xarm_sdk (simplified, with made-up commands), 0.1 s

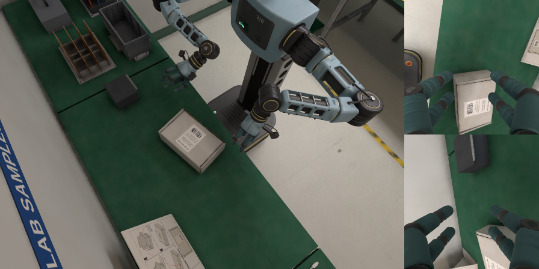R 496 -49 179, 79 -18 -59, -57 12 -81, 51, tips 18 -34 131, 19 34 131, -19 34 131, -19 -34 131. L 422 338 213, 34 7 -94, 92 20 34, 53, tips 19 34 131, 19 -35 131, -19 -34 131, -19 34 131. Base. Camera 779 534 1102, -26 -31 -91, -81 59 2
right.set_servo_cartesian([496.0, -49.0, 178.6, -126.0, -0.2, -102.5])
right.set_gripper_position(391)
right.move_thumb(18.2, -33.7, 130.6)
right.move_index(18.6, 33.9, 131.2)
right.move_middle(-18.6, 33.9, 131.0)
right.move_ring(-18.6, -33.8, 130.7)
left.set_servo_cartesian([421.9, 338.4, 213.4, 159.9, 0.1, 102.1])
left.set_gripper_position(401)
left.move_thumb(18.9, 34.4, 131.4)
left.move_index(18.6, -34.5, 131.1)
left.move_middle(-18.6, -34.4, 131.0)
left.move_ring(-18.6, 33.9, 130.9)
base.move(0.0, 0.0, 0.0)

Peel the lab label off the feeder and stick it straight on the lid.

finish()
